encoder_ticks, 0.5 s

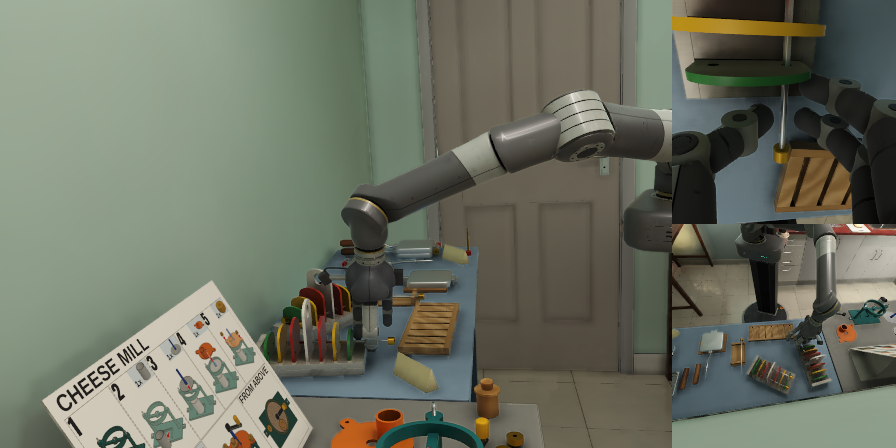R joints -74 76 -59 70 33 73 60, 589 434 892, 14 -14 -98, 45 -87 19, 17, tips 0 -21 176, 30 21 178, 0 19 178, -30 72 178. Torso joints 838. Base. Camera -89 1503 1395, 56 -80 -20, -83 -56 -8
1210,2911,1377,2843,2423,2877,2726,17,0,-21,176,30,21,178,0,19,178,-30,72,178,838,0,0,2048

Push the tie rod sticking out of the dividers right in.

1160,2831,1382,2979,2450,2863,2662,17,0,-21,176,30,20,178,0,19,178,-30,73,178,838,0,0,2048
